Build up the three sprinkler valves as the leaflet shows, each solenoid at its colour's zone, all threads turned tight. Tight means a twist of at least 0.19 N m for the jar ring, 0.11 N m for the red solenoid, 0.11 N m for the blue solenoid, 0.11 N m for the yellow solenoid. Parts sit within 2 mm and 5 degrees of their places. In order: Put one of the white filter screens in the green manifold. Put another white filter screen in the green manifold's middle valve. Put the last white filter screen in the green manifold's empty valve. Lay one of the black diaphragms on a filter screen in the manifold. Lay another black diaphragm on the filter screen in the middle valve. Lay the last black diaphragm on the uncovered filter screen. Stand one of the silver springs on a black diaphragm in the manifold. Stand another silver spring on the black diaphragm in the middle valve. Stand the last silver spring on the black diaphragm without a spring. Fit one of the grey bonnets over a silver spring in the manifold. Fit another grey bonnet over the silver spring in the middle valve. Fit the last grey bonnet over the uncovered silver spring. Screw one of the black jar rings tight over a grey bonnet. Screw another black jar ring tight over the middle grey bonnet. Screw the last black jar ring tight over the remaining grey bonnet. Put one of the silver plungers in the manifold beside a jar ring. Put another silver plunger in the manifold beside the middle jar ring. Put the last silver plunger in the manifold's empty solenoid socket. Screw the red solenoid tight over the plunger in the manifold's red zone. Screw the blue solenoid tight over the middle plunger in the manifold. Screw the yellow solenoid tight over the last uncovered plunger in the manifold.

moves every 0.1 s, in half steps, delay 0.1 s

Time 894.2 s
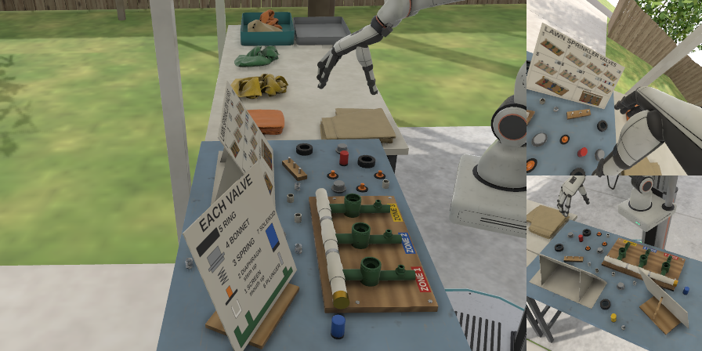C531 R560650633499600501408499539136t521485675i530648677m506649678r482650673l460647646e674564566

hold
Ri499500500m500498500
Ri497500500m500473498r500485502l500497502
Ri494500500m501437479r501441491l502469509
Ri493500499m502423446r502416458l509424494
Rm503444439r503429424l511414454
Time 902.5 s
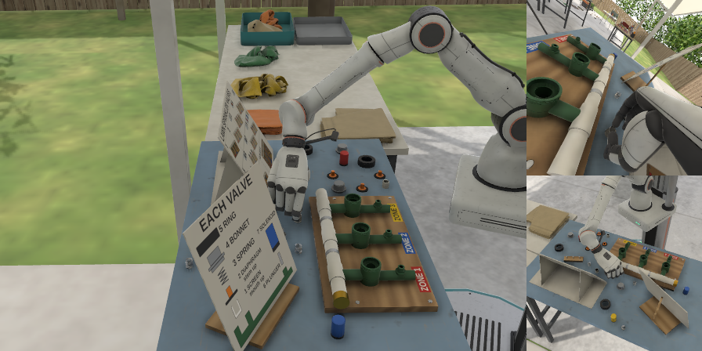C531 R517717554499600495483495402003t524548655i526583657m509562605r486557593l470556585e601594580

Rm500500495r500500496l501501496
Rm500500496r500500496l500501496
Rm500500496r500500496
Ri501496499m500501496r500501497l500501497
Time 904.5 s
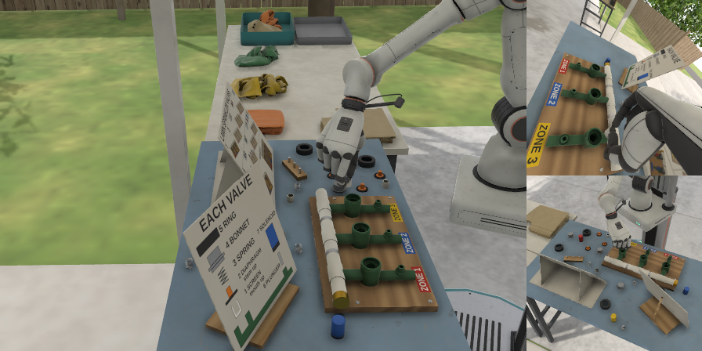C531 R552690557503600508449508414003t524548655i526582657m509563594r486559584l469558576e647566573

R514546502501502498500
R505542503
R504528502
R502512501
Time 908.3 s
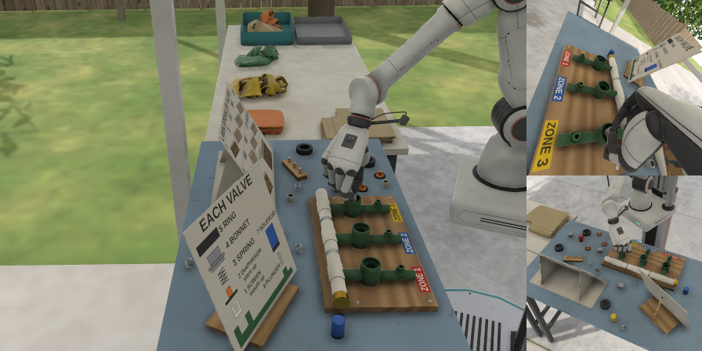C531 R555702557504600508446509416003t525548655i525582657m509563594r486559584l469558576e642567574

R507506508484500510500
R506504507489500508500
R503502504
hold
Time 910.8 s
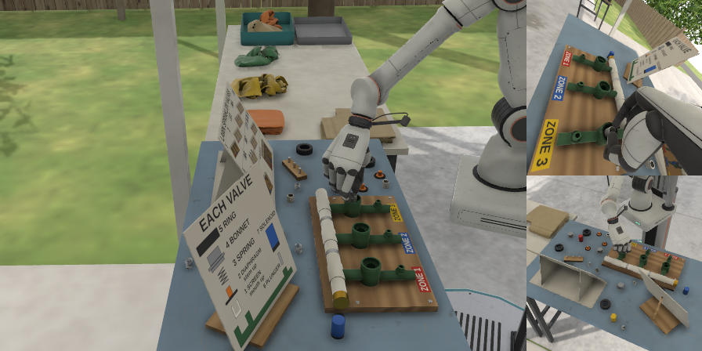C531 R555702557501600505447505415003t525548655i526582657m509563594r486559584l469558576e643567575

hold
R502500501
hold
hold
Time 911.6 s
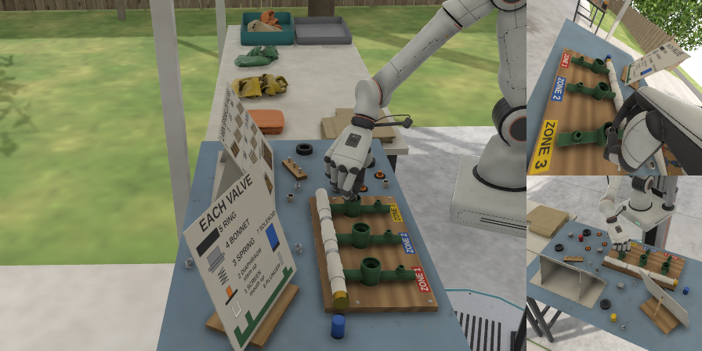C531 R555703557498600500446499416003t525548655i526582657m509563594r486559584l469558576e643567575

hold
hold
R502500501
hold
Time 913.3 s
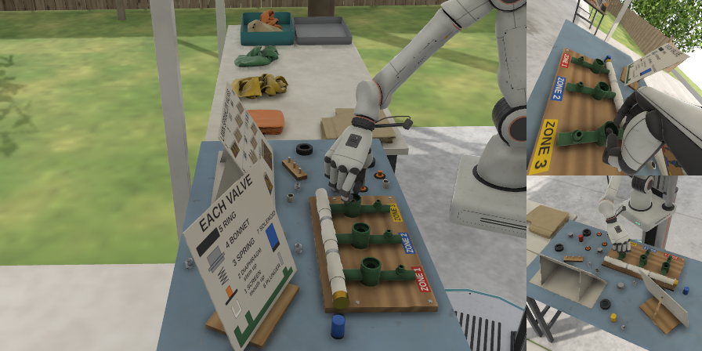C531 R555704557497600499446497416011t524543654i525590656m509561604r486557593l470556581e642567576

Rl500500502
Rl501500502
R502496501t500497500i500503500
R502484501l501499502
R504470502
R506464507
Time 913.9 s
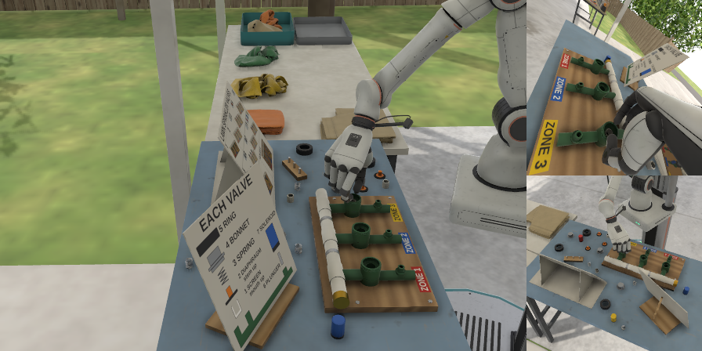C531 R555702557497600499446497416014t524541654i525592656m509562605r486557594l470556584e643567576

R511464514
R524476529498502499500
R538490547
R553502567498504499500
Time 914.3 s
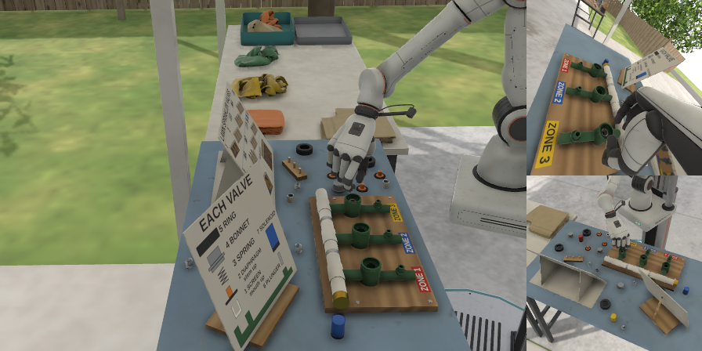C531 R558696560497600499446497416016t524541654i525593656m509562605r486557594l470555585e650565575

R564508581498506499500
R571512589498506499500
R573514590499506497500
R570514586500506496500
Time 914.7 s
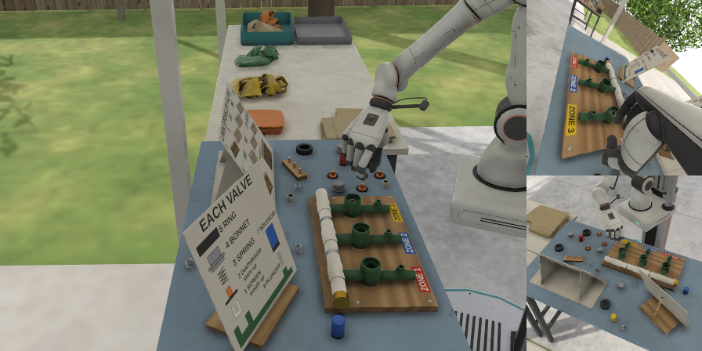C531 R571697577495600497443494418016t524540654i525593656m509562605r486557594l470555585e656564576

R564514581502504496500
R556520568502504496500
R545526554
R529538533502502496500
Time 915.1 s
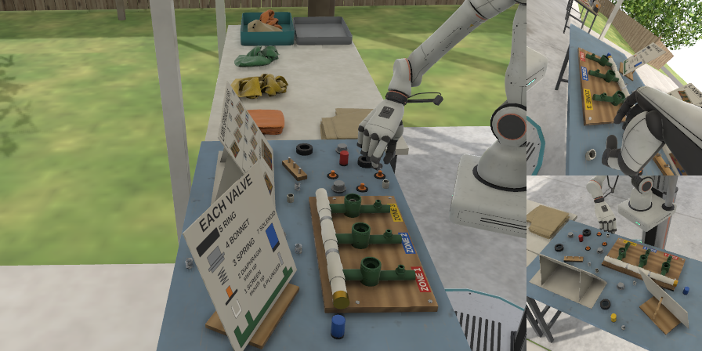C531 R584700594495600495439493421016t524540654i525593656m509562605r486557594l470555585e658564579

R516546518
R507540508
R503526504
R502512501
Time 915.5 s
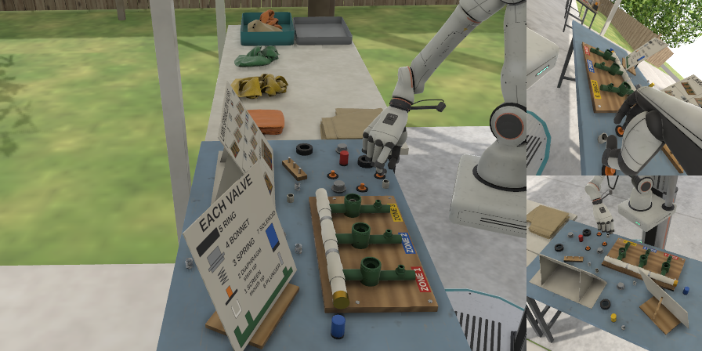C531 R588708599496600495438494421016t524540654i525593656m509562605r486557594l470555585e653566586

hold
hold
hold
hold
hold
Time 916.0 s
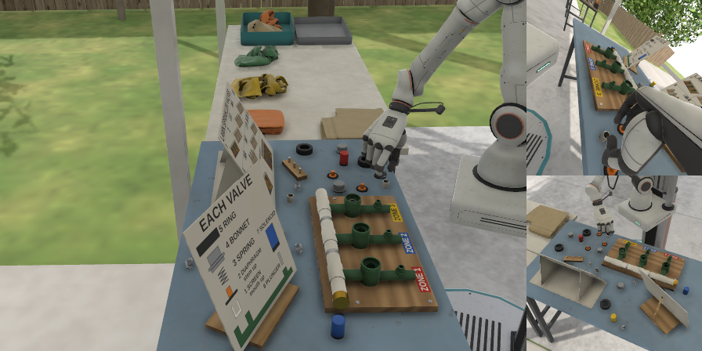C531 R589710599496600496438495421016t524540654i525593656m509562605r486557594l470555585e652566586

R500500500
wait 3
R500510500
R500522500
R502528501
R502524501
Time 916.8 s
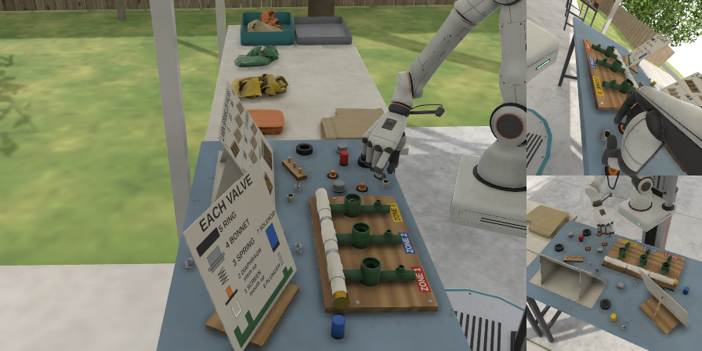C531 R588713599496600496438495421016t524540654i525593656m509562605r486557594l470555585e650567588

R502518501
R501512498
hold
hold
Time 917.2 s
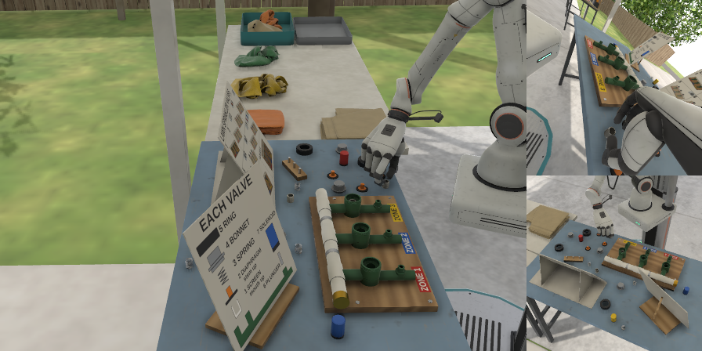C531 R588717599496600496438495421016t524540654i525593656m509562605r486557594l470555585e646568592

R502498501
hold
Rt500505500i500497500
Rt500507500i500495500
hold
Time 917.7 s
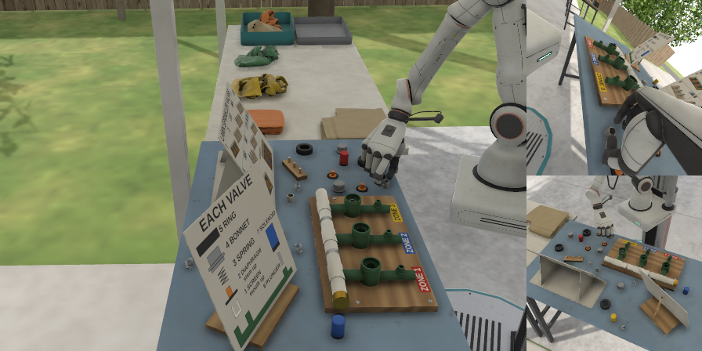C531 R588717599496600496439495421015t524541654i525592656m509562605r486557594l470555585e646568592

Rt500503500i500495500
Ri501495500
Rt500501500i501495500
Rt500502500i501495500
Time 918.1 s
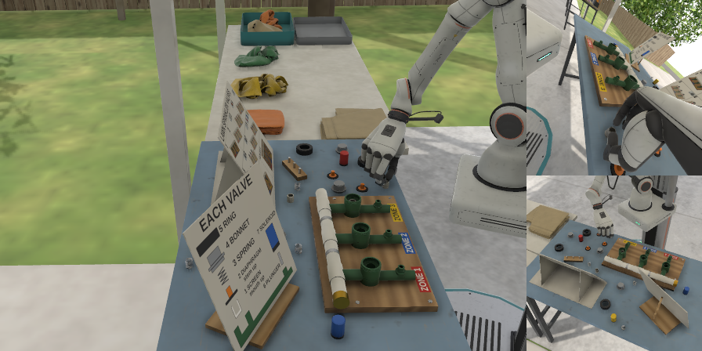C531 R588717599496600496439495421005t524547654i525586657m509562605r486557594l470555585e646568592

Rt500503500i500495500
Rt500504500i500495500
Rt500501499i500498499
Rt501502498i501497497m500500496r500500496l500501497
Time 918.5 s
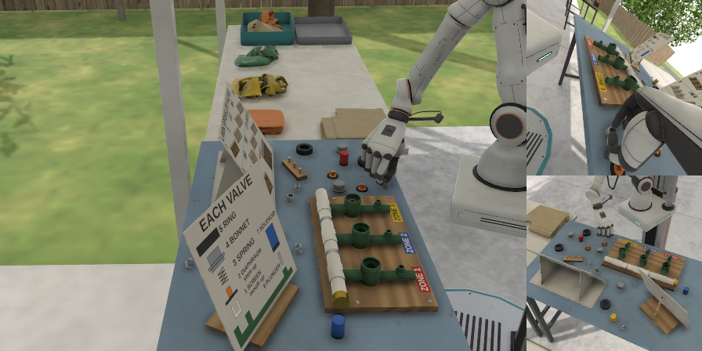C531 R588717599496600496438495421003t524548655i525582658m509562605r486557594l470555585e647568592

Rl501500496
Rt501505498i501496498m500500495r500500496l501501496
Rt500505499m500500495r500500496l501501496
hold
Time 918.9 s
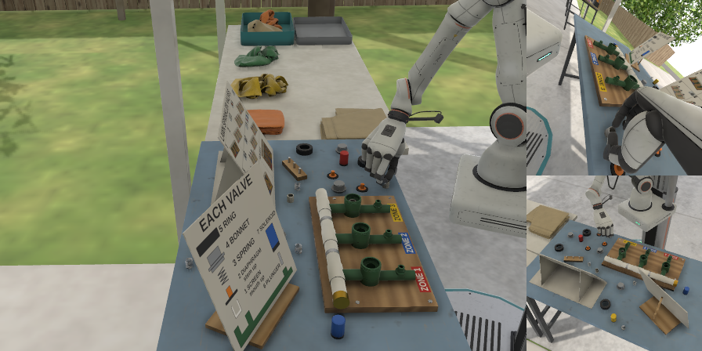C531 R588717599496600496439495421003t525548655i526582657m509562600r486557589l470556580e646568592

R500498500m500500496r500501496l500501497
R500484500
R501466498
R498446490m500501499r499502498l500500499
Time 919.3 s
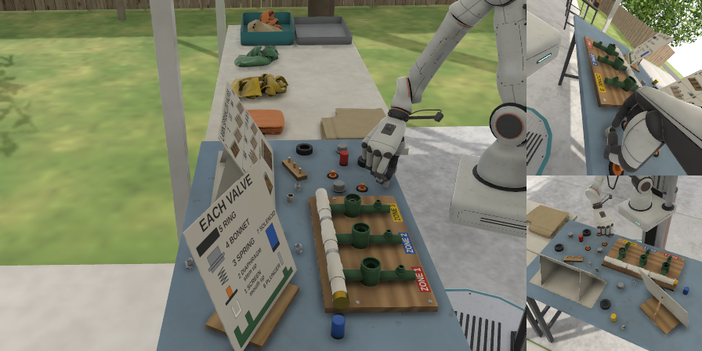C531 R588715599496600496438495421003t524548655i526582657m509562595r486558585l470558577e647568591

R492434479501498498500
R481438456501494498500
R472450434502492496500
R464464412502490496500
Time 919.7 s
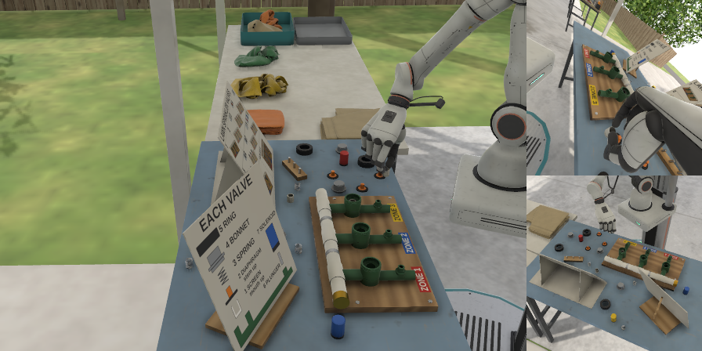C531 R585702592497600498440496420003t524548655i526582657m509563594r485559584l469558576e657564580

R457472398504488497500
R455480393504488497500
R454482390503488499500
R454484390502488501500
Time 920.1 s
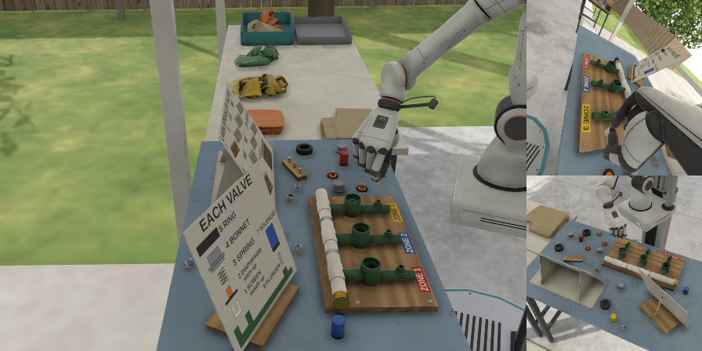C531 R576697570501600502447502415003t524548655i526582657m509563594r485559584l469558576e661564574

R455486388502488501500
R456486391500488500500
R456486391500488500500
R456488395502490501500
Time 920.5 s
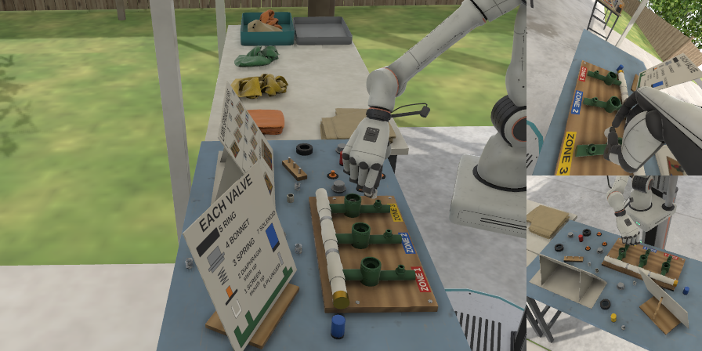C531 R566694547502600506456507411003t524548655i526582657m509563594r485559584l469558576e657564572

R461492404502490501500
R467498416500490500500
R471506431500492500500
R482522454
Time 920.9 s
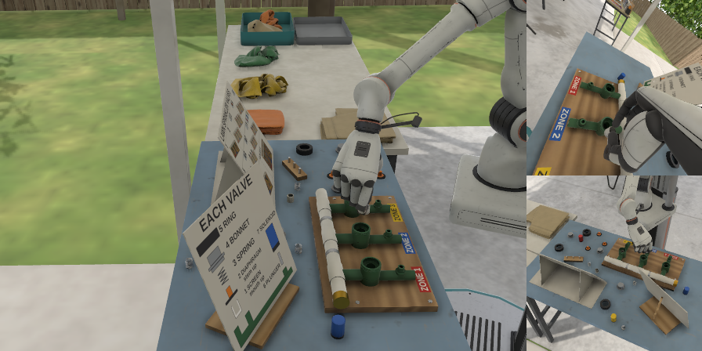C531 R558693527504599510463511408003t524548655i526582657m509563594r485560584l469558576e647566568

R489534471497498501500
R494534489496498503500
R499526497
R501514503
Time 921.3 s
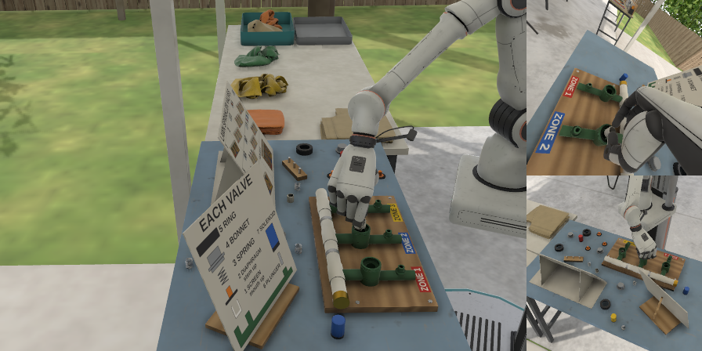C531 R555699521503599510465511407003t524548655i526582657m509563594r485560584l469558576e639568565

hold
hold
hold
hold
hold
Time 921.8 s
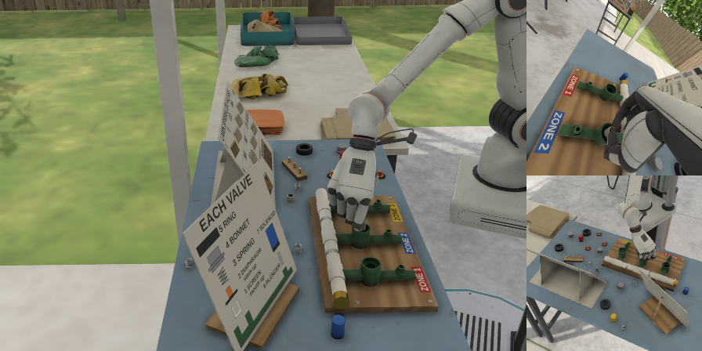C531 R555701521503600509464510407003t524548655i526582657m509563594r485560584l469558576e638568565

R504498502
hold
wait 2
R501502503
R500504504
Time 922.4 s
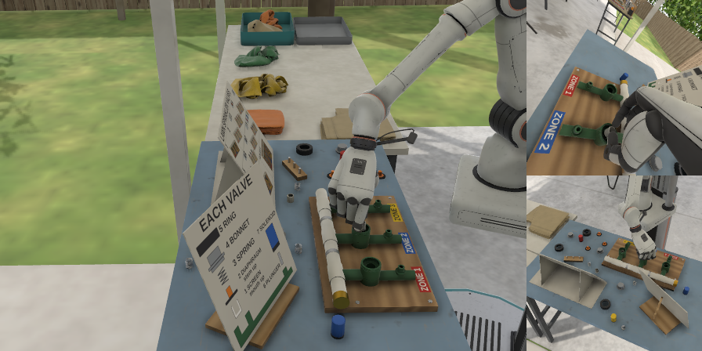C531 R555701521503600509464510407003t524548655i526582657m509563594r485560584l469558576e638568565

R501504503
R500504500
R501504498
R501502498495500502500
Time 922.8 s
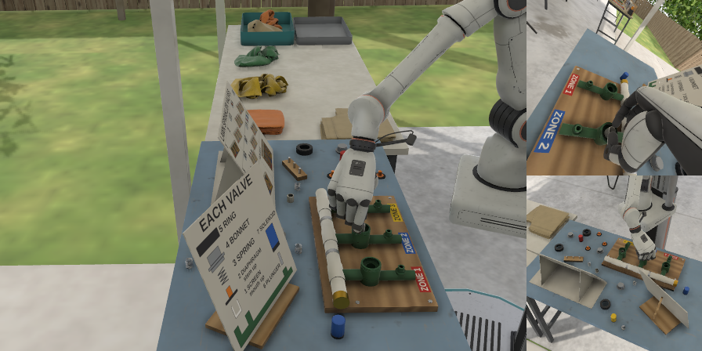C531 R555702521503600509464510407003t524548655i526582657m509563594r485560584l469558576e638569565

R505502504487500505500
R506504510483500508500
R503502508487500505500
R501500503495500502500
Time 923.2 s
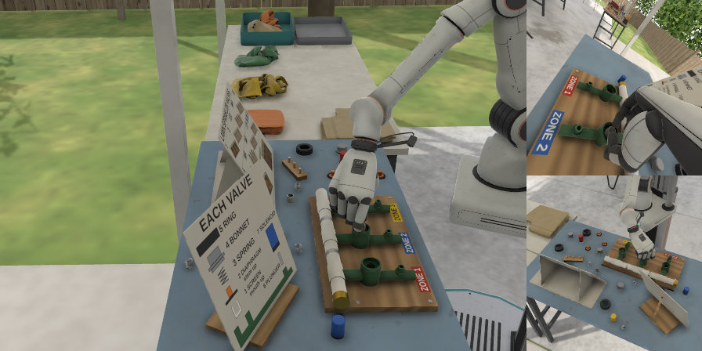C531 R555703522499600501464500407003t524548655i526582657m509563594r485560584l469558576e637568566

hold
hold
R503500504496500500500
R503502504492500503500
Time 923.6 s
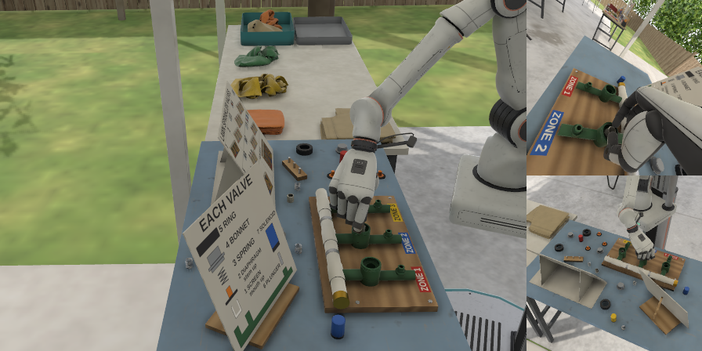C531 R555703521499600499464499407003t524548655i526582657m509563594r485560584l469558576e637569567

R502504505494500504500
R503504504495500502500
hold
hold
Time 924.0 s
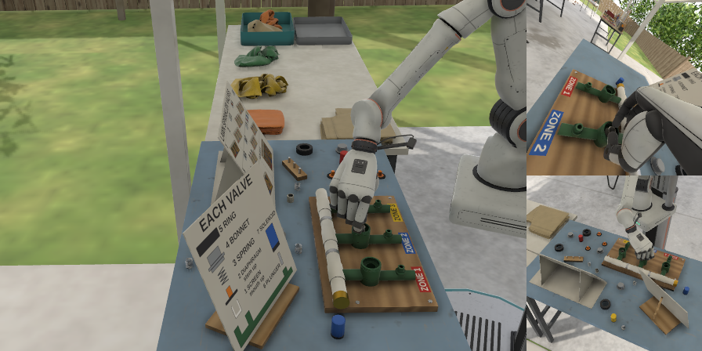C531 R555704522497600495465494407003t524548655i526582657m509563594r485560584l469558576e636569567

R502498501
hold
Rt500504498i500497499
Rt500501500i500499500
Rt500499500i500501500
Rt500498500i500501500
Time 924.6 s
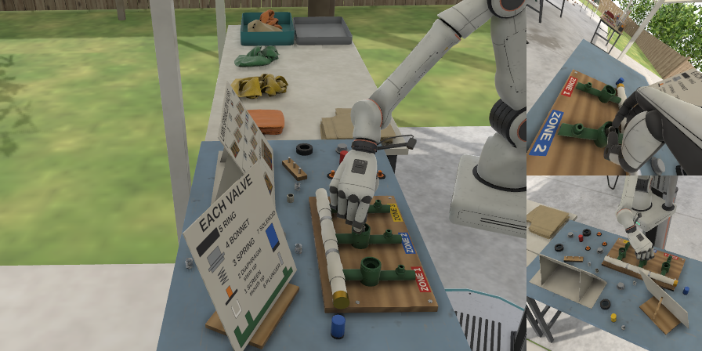C531 R555704522497600494465494407003t524548655i526582657m509563594r485560584l469558576e636569567

Rt500497500i500502500
Rt500497500i500503500
Rt500495500i499507500m500500502r500499502l500500501
Rm500499506l500499502
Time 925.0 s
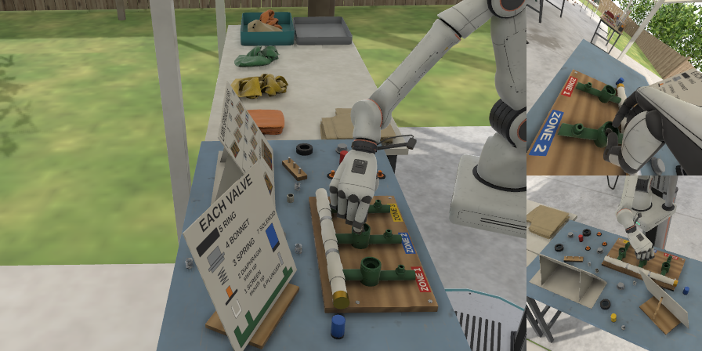C531 R555704522497600494465494407007t524546655i526584657m509563594r485560584l469558576e636569567

Rm500499508r500500503l500500504
Rt500499500i500500499m499499507r500500503l500501504
Rm499500505r500500503l500501504
Rr500500503l501500502
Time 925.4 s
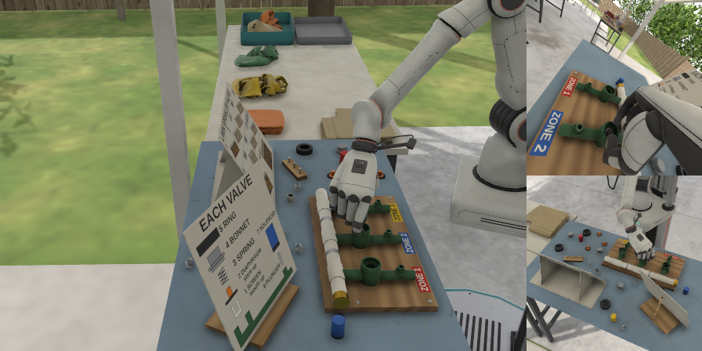C531 R555704522497600494465494407013t524542655i525590657m509562602r486559587l469557580e636569567

Rr500500503l501499501
Rr500500503l501499501
Rm500500501
R502496501t500497500i499503500r500499502l501499501
R502482501l501499501
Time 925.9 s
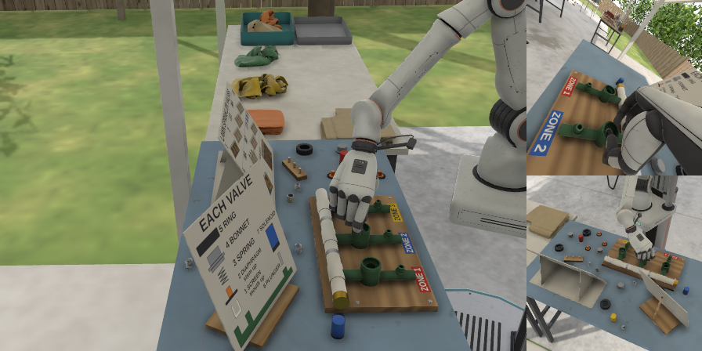C531 R555704522497600494465494407013t524542655i525590657m509561605r486559592l469557583e636569567

R501464503t500499500r500499502l501499501
R500444504500504500500l501499501
R497428505500510500500
R490412513500520500500
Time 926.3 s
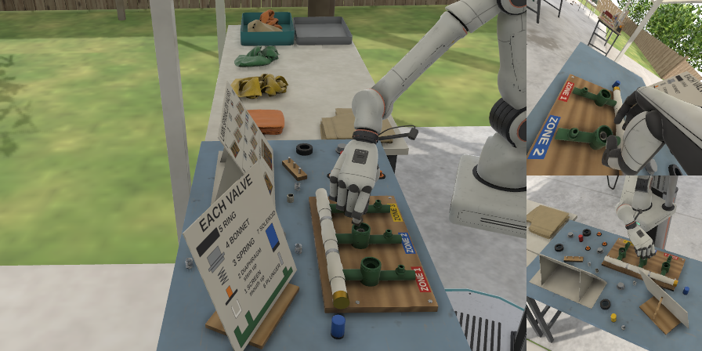C531 R555695522497600494462494408016t524540655i524593657m509561605r486557594l470555584e641567568

R482404520501530498500
R475406526501540498500
R470418530500546500500
R468430536502548501500
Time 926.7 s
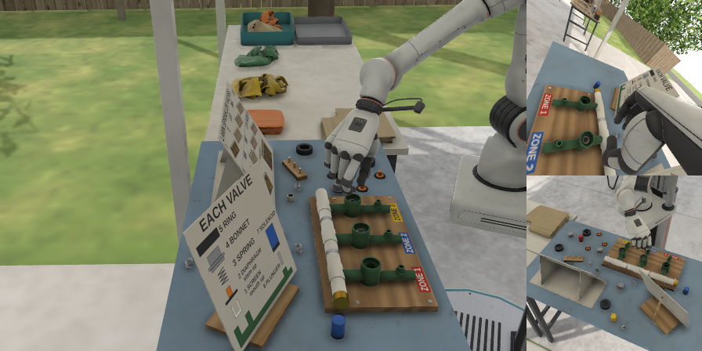C531 R550675527496600495440493420016t524540655i524593657m509561605r486557594l470555585e656564570

R466440539502548501500
R468454540502546501500
R466464544502546501500
R466476548502544501500
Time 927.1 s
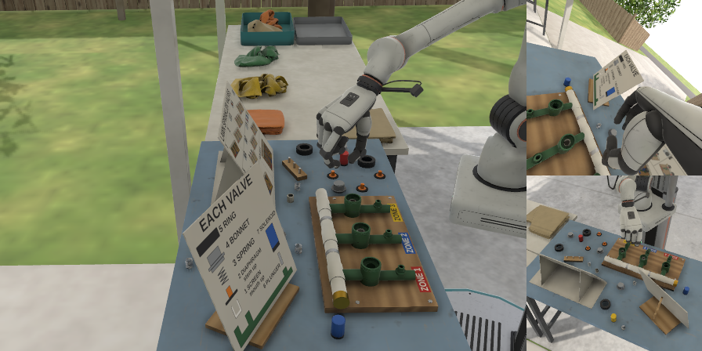C531 R543663535494600496416493446016t524540655i524593657m509561605r486557594l470555585e666563571

R466486554502542501500
R462496562504542502500
R460506567504542502500
R457518573502542501500
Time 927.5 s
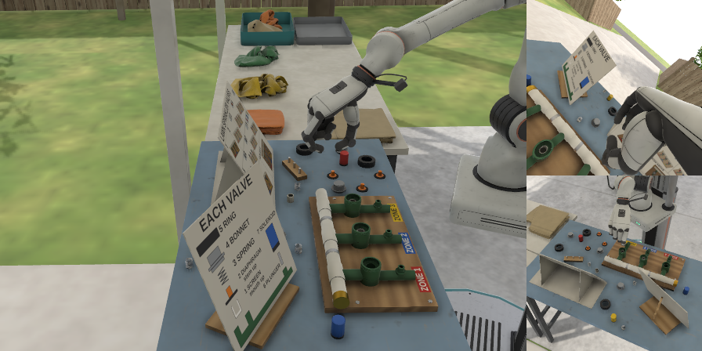C531 R535661547493600498403493476016t524540655i524593657m509561605r486557594l470555585e667563571

R452528579502544501500
R450536578504542500500
R447538575504538500500
R449540567504536502500
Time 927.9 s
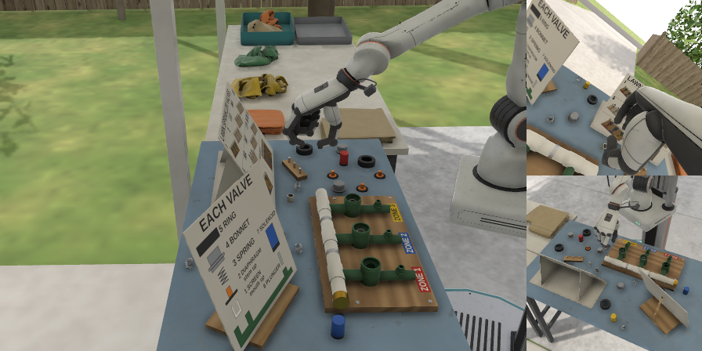C531 R524667563494600499400494507016t524540655i524593657m509561605r486557594l470555585e658564571

R452540559504538502500
R458542551504540502500
R467542542504540502500
R478546534504546502500
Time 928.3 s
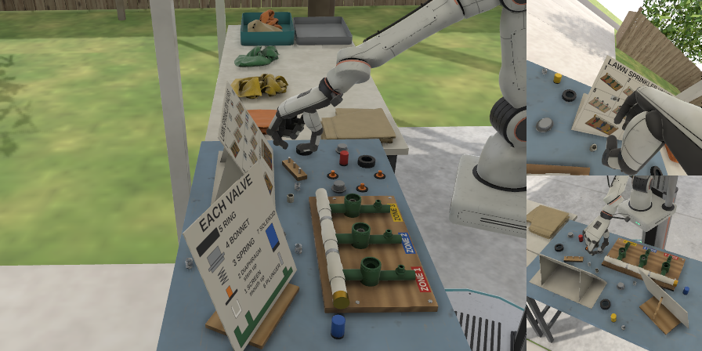C531 R514675575494600500406494535015t524541655i524593657m509561605r486557594l470555585e644566571

R488552525505554503500
R499562515506558501500
R509572509504556500500
R514580504503546499500
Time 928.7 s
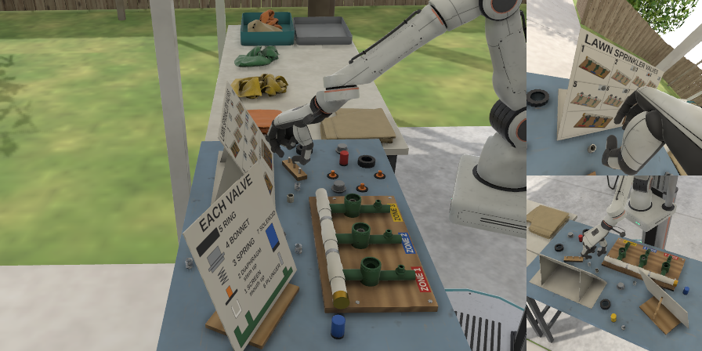C531 R512687580495600503428494569015t524541655i524593657m509561605r486557594l470555585e632570568

R514582502503534499500
R513576501503522499500
R509564500502510501500
R504546500
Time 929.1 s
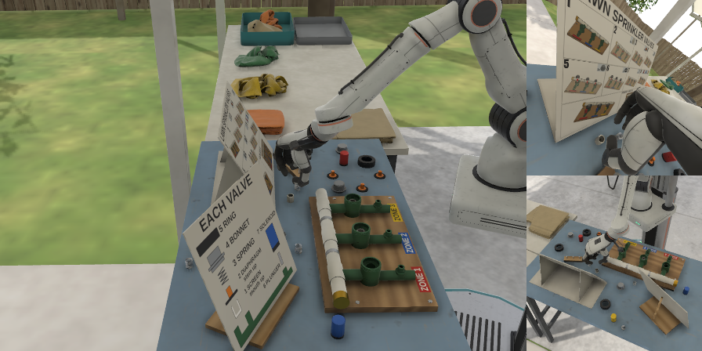C531 R514704580496600505445494583015t524541655i524593657m509561605r486557594l470555585e620577565

R504530502
R504512502
hold
R502498501500500500500
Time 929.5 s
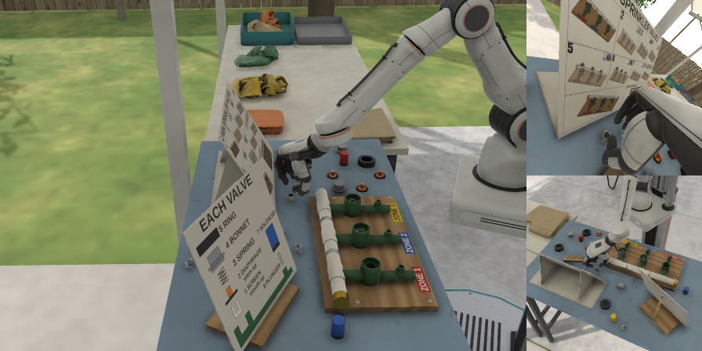C531 R514710580495600505445493583015t524541655i524593657m509561605r486557594l470555585e616580564

R502498501
R502500501
R504508502
R504518502
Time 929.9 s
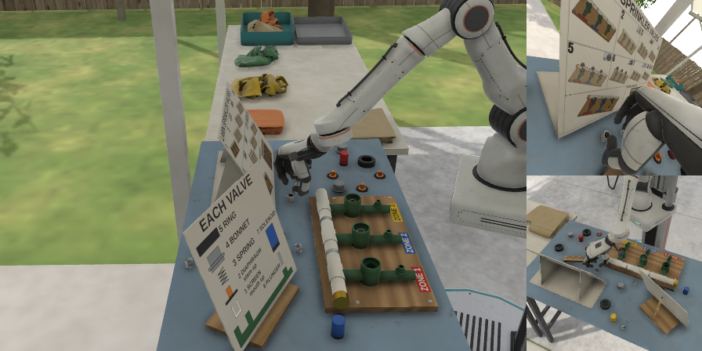C531 R514710580496600505445493583015t524541655i524593657m509561605r486557594l470555585e616580564

R504524502
R502524501
R502518501
R502512501
